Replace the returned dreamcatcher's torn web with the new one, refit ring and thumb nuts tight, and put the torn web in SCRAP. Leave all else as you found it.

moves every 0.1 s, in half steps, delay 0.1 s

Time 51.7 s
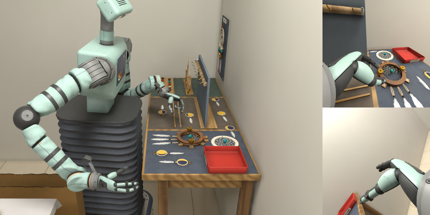C525 R471674479590491544544505410080t513490603i518589604m503590605e376624501 L518669606511567427401500486019t513483605i513438605m506464562e443678678

B469534533
R495494503 B474529528
B484518518
hold
hold
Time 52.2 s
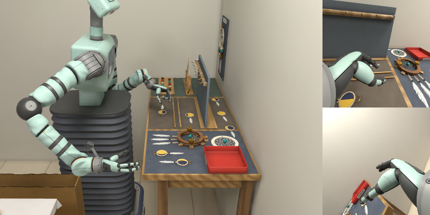C525 R470671503585491552553504415080t513490603i518589604m503590605e376624512 L504668634518566427403501476019t513483605i513438605m506464562e423678696

hold
hold
hold
hold
hold
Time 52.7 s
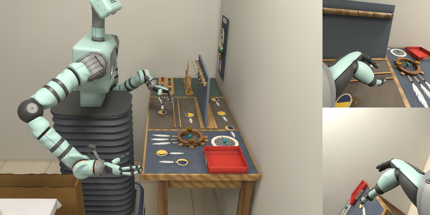C525 R471672500585491552553505415080t513490603i518589604m503590605e376624512 L506669631518567428403500476019t513483605i513438605m506464562e423678696

hold
hold
hold
hold
hold
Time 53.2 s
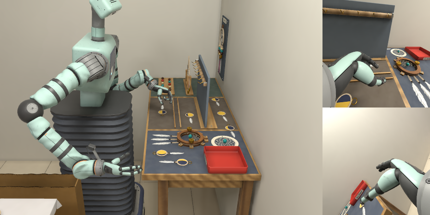C525 R471673500585491552553505415080t513490603i518589604m503590605e376624512 L506669631518567428403500476019t513483605i513438605m506464562e423678696

Ri501500500m501500500
Ri502500500
Rm502500500
hold
hold
hold
